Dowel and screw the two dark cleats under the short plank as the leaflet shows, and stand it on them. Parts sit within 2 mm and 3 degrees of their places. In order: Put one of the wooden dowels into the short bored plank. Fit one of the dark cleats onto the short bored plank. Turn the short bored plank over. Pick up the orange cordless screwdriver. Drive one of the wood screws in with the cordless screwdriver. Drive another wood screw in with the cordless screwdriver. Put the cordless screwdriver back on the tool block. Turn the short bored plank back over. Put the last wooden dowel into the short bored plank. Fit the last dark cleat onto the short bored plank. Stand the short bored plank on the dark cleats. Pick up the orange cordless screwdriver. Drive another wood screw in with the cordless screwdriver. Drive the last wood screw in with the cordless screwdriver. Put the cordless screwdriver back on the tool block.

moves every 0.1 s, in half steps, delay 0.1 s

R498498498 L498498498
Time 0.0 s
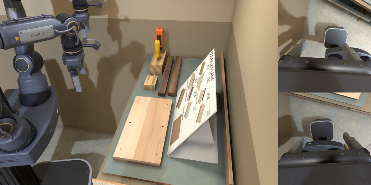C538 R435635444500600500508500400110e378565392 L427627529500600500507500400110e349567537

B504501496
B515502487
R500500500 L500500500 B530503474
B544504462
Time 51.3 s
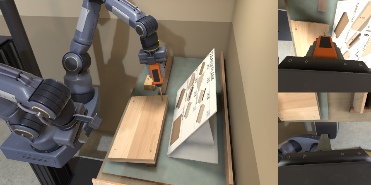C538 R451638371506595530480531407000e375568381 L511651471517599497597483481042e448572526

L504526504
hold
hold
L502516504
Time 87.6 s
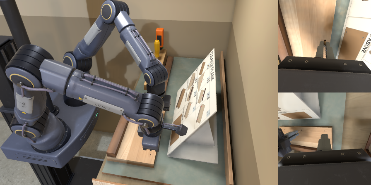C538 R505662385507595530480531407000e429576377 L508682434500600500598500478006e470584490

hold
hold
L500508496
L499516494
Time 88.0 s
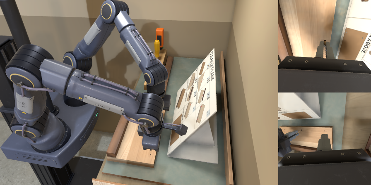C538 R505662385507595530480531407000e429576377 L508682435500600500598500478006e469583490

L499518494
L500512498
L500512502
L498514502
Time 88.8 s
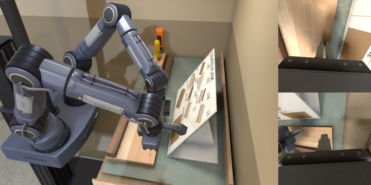C538 R505661385507595530480531407000e429576377 L508689433500600500598500478006e472586487

hold
hold
hold
R498498502 L498498502
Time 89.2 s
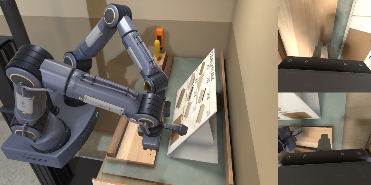C538 R505662385507595530480531407000e429576377 L508690433500600501598500478017e472587487

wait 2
L498488500
L498476502500500498533
L499462512
L503456528
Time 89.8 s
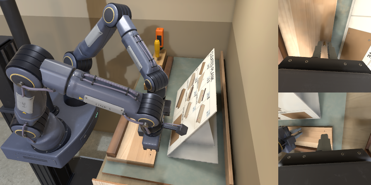C538 R505662385507595530480531407000e429576377 L508688433500600501597500478017e471586488

L507456556
L512464579
L514468599e483480572
Re507500507 L515470609
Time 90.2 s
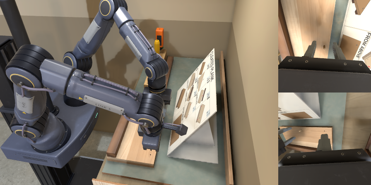C538 R505662385507595530480531407000e429576377 L510679443501600500597499478050e467580496

L515472611
L515476609500498502500
L514484607
L517488609500500500500
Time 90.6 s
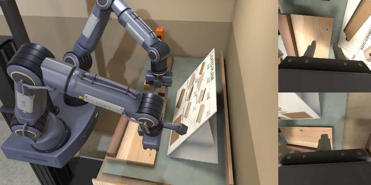C538 R505661385507595530480531407000e429575378 L513674466500600500598500478050e462576511

L515494609
L515498609
L515500609
L514498603
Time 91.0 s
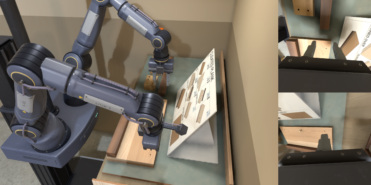C538 R505662385507595530480531407000e429575378 L517672489500600500598500478050e457575522

L512498581
L507498554
L503498526
L499498510
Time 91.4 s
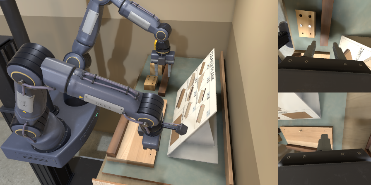C538 R505661385507595530480531407000e429575378 L520673506500600500598500478050e454575527

hold
hold
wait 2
L498500498
L498500496
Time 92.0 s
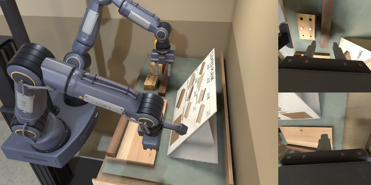C538 R505662385507595530480531407000e429575378 L520672507500600500598500478050e454575527

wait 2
L498498500
hold
L501500508
L504506524
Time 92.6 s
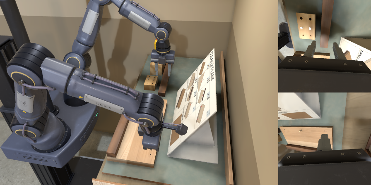C538 R505662385507595530480531407000e429575378 L520673507500600500598500478050e454575527

L509516547
L513528571e514518525
L516538587
L519546589
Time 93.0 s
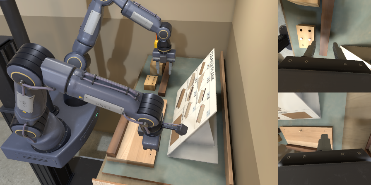C538 R505662385507595530480531407000e429575378 L522677518500600500598500478050e456577530

L516550579
L510554561
L508548537
L502540516
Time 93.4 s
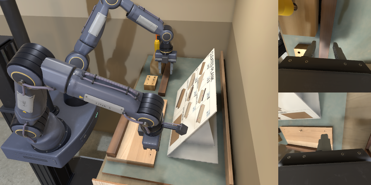C538 R505661385507595530480531407000e429575378 L526688533500600500598500478050e461582535

L498532504
L498522498
L498512498
L498504500
